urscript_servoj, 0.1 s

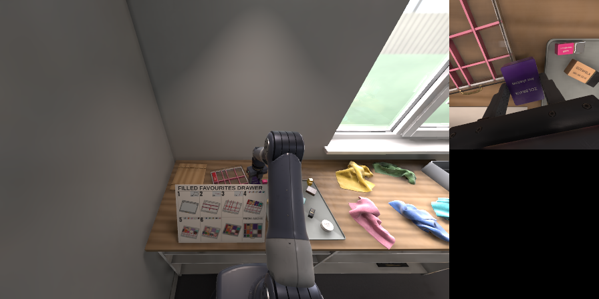R joints 4 61 68 0 50 -21, 606 -40 88, 1 0 -100, 28 -96 0, 53. Torso joints 589. Base. Camera 27 152 825, 77 -1 -64, -1 -100 0
servoj([0.0746, 1.0618, 1.1935, 0.0051, 0.8789, -0.3614])
rq_move(132)
set_torso([0.589])
set_base([0.000, 0.000, 0.0000])

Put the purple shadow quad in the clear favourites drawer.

servoj([-0.0022, 1.1378, 1.0276, 0.0031, 0.9620, -0.2748])
rq_move(155)
set_base([0.000, 0.000, -0.0003])
